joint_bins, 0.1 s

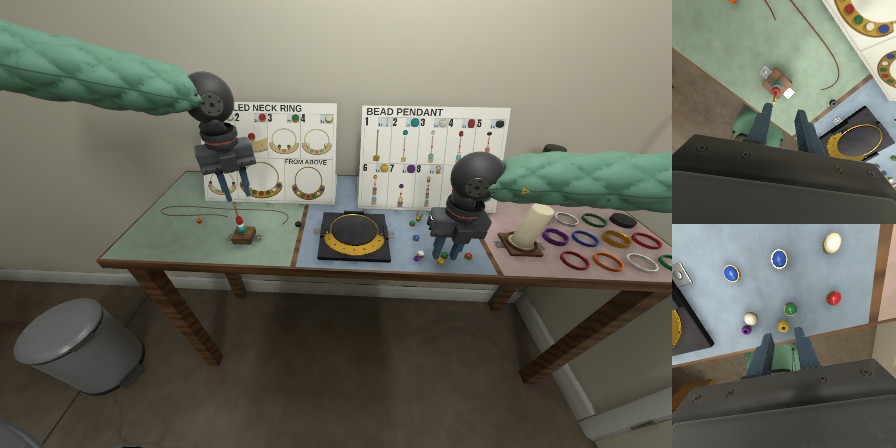R joints 103 55 -107 131 -89 80 -108, 577 -196 41, 0 0 -100, 5 -100 0, 30. L joints -39 125 39 125 109 -71 88, 616 305 147, 0 0 -100, 56 -83 1, 33. Torso joints 501. Head 7 41. Camera 142 12 488, 75 9 -66, 12 -99 0

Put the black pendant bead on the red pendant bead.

128 128 128 128 128 128 128 69 121 137 131 124 128 134 133 76 128 128 128
